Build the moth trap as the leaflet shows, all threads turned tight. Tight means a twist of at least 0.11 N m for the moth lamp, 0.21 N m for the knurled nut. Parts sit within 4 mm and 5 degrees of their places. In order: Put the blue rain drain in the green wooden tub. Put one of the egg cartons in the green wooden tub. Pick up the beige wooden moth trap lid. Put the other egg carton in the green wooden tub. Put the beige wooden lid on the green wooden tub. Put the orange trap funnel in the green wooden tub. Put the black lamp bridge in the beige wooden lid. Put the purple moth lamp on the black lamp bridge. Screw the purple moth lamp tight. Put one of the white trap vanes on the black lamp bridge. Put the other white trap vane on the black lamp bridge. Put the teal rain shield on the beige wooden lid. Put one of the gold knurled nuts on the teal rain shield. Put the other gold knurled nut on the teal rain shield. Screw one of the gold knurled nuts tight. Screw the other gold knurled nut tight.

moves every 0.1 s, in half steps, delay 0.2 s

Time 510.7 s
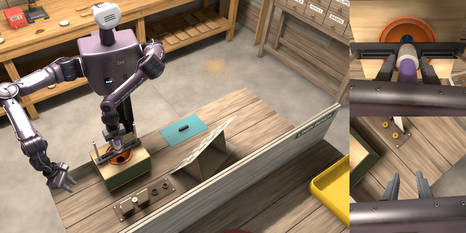C546 R382807431542591496490500400030e317721498 L421822505500600500590500544052e474702522

hold
hold
hold
L501500504500456500500
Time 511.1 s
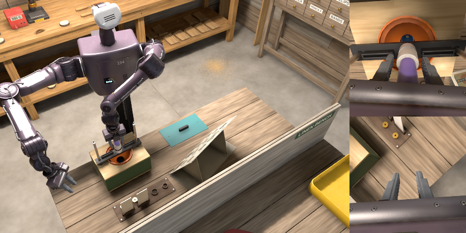C546 R383807431542591496490500400030e317721498 L421822504500600500590500543052e474702522

L501500504500412500500
L501498502500396500500
L502498500500396500500
L501500502500396500500
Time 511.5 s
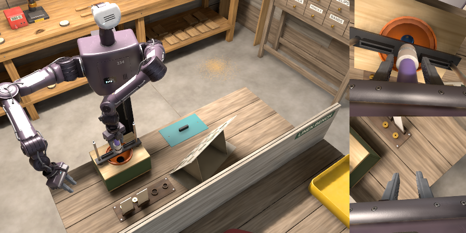C546 R382807431542591496490500400030e317722498 L421822505500600500564500577052e477705521

L501498502500396500500
L501498502498396500500
L501500502498396500500
L501500504500396500500
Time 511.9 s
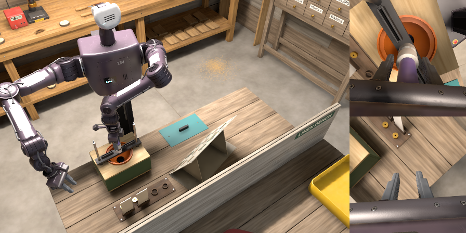C546 R382807431542591496490500400030e317722498 L421822505500600500490500600052e482713519

L501498502500394500500
L500498502500394500500
L500500502500396500500
L501500504500396500500e496508499
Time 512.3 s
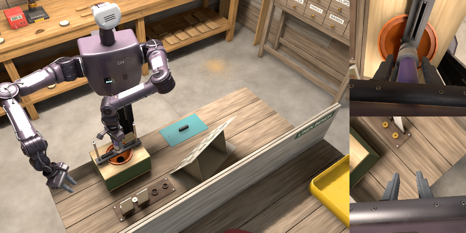C546 R383807431542591496490500400030e317721498 L421822505500600500416500555052e487722519

L501498502498396500500e498496500
L501498502498396500500e496496499
L501500504500396500500e498504500
L501500504500394500500e498498500
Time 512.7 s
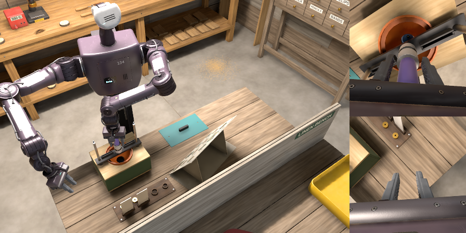C546 R382807431542591496490500400030e317721498 L421822505500600500401500489052e487724518

L501498502500394500500e498502500
L500496500500396500500e496496499
L501500502500396500500e498502500
L501500504500396500500e498500500
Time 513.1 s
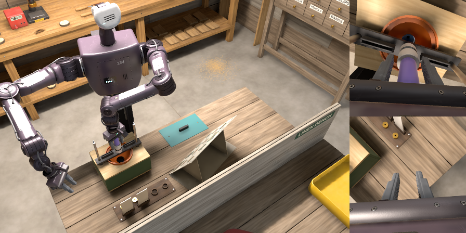C546 R383807431542591496490500400030e317721498 L421822505500600500439500421052e487724518

L501498504500394500500e498502500
L501498502500396500500e498498500
L501500502500396500500e498504500
L501498502500394500500e498502500
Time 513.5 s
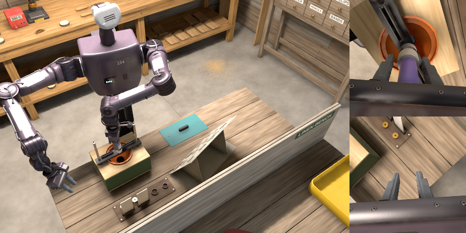C546 R382807431542591496490500400030e317721498 L421822505500600500513500401052e487723518

L501498502500394500500e498504500
L501498502500396500500
L501500502500402500496
L501500502500428500500e500518500
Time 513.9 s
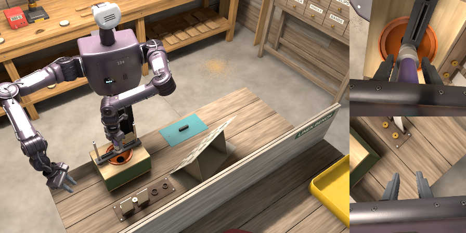C546 R382807431542591496490500400030e317721498 L421822505500600500580500440052e487724518

L501498502500458500500
L501498504500482500496
hold
L501500502498500500496
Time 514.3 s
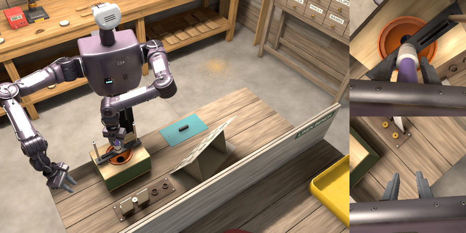C546 R382807431542591496490500400030e317722498 L421822505500600501599500483044e488728519

hold
L501498502500500500496
hold
hold
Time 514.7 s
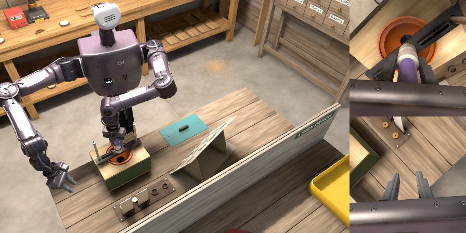C546 R382807431542591496490500400030e317722498 L421823505500600500599500483039e488728519

L501498502500546500500
L501498502500592500496
L499498504500608500500e486468499
L499498504500608500500
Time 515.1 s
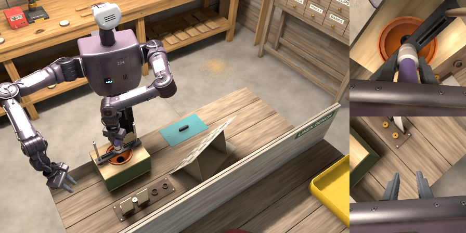C546 R383807431542591496490500400030e317722498 L421823505500600500592500461039e488727519

L501498504500608500500
L501498504500608500500e481466502
L501498504500610500500
L501498504500608500500
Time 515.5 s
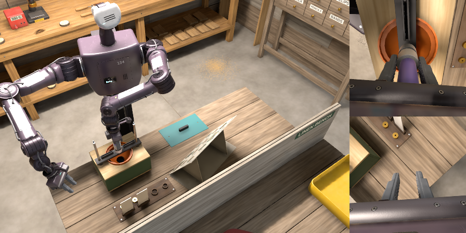C546 R382807431542591496490500400030e317721498 L421823505500600500524500403039e485718519

L501498504500608500500e476464505
L499498504500608500500
L499498504500608500500
L501498504500610500500
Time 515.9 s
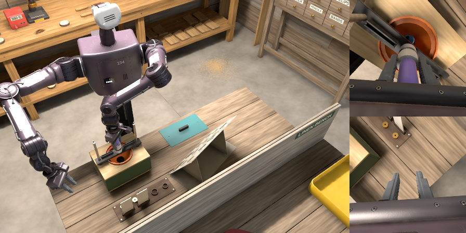C546 R383807431542591496490500400030e317721498 L421823504500600500455500411039e482712519

L501498504502608500500e487486503
L501498504502608500500e489492502
L501498504500608500500e494498501
L501498504500608500500e498502500
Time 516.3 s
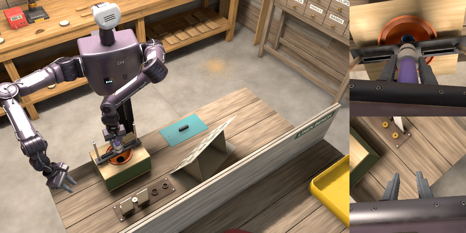C546 R382807431542591496490500400030e317721498 L421823504500600500404500472039e478707521

L501498504500608500500e500504498
L501498504500608500500e502504499
L501498502500608502500e502504499
L501498502501608502500e500498500
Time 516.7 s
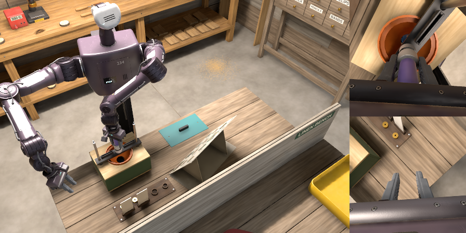C546 R382807431542591496490500400030e317721498 L421823505501600500414501552039e477706521

L501498502500608500500e498500500
L501498502500608500500e502508499
L501498502500608500500e498502500
L501498502500608500500e502502499
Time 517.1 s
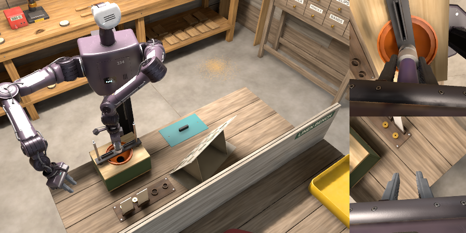C546 R382807431542591496490500400030e317722498 L421823505501600500489500599039e477706521

L501498504500608500500e498500500
L501498504500604500500e498500500
L501498504500578500506
L501498504502544500500
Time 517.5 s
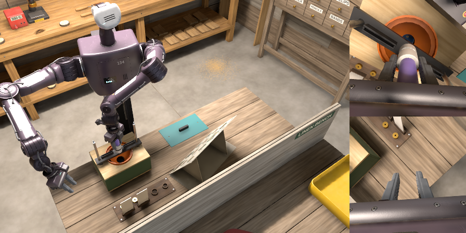C546 R383807431542591496490500400030e317721498 L421823505500600500556500583040e477706521

L501498502500522500500
hold
hold
hold
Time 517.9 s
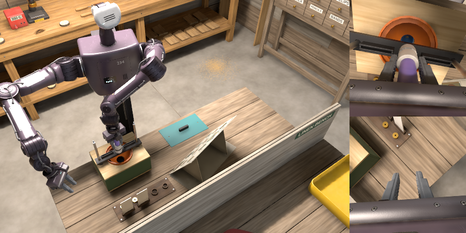C546 R382807431542591496490500400030e317721498 L421823505500600500577500563039e476705521

L501498502500500500506
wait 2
L501498502500514500500
L501498502500528500500
L501498502500532500500
L499498504500528500500
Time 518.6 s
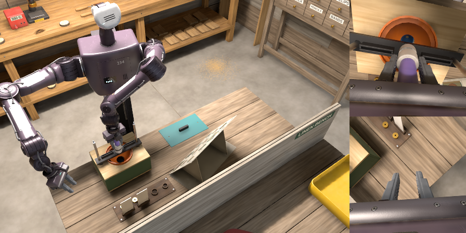C546 R382807431542591496490500400030e317721498 L421823505500600500580500560039e476704521

L499500504500518500500
hold
L501500504500504500500
hold
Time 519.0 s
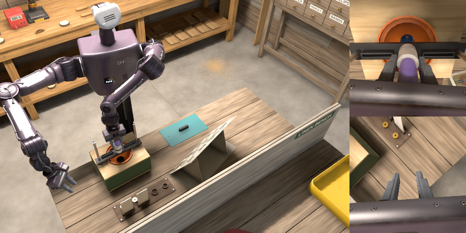C546 R383807431542591496490500400030e317721498 L421823505501600500589499545039e474703522

L501500502500502500519
hold
hold
hold
hold
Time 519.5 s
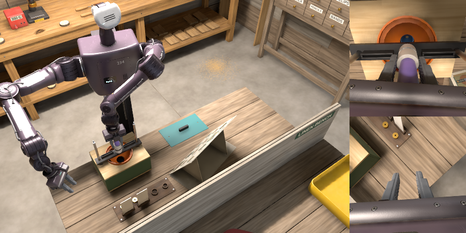C546 R382807431542591496490500400030e317721498 L421823505501600500590499544039e474703522

L501498502
hold
hold
L501478502
L501456502
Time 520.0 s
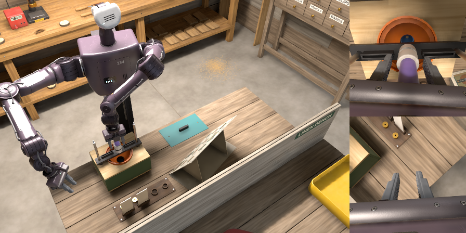C546 R382807431542591496490500401030e317721498 L421823505501600500590499544058e474703522

L501438504
L501426504
L501420502
L502424499500498502496
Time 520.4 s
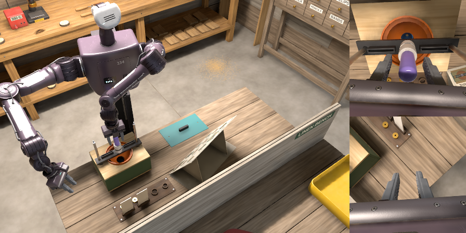C546 R382807431542591496490500400030e317721498 L421813505501600500590499544058e476697524

L516440475494484507500
L531458448487466513500
L546478427482454516500
L553494416479448520496
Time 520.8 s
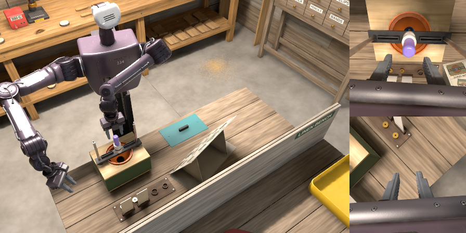C546 R382807431542591496490500400030e317721498 L423798501497600497586504551055e482689530

L553498412479446520500
L553498412477444517496
L553500414478442515500
L553504416482442516496
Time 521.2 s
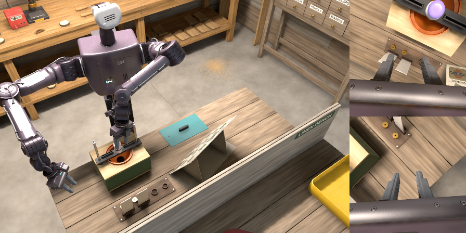C546 R383807431542591496490500400030e317721498 L434797481488597479557524578046e497692532

L552520420489444520500
L550540427496444524496
L540560442508448527500
L533574454517452531496
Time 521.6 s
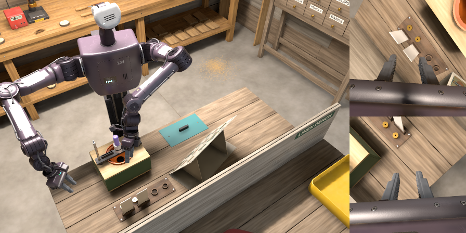C546 R382807431542591496490500401030e317721498 L445800463488592464515538591038e504700532

L526584461521456534500
L522586466521458534496
L520582468521460532500
L519574470519462531500
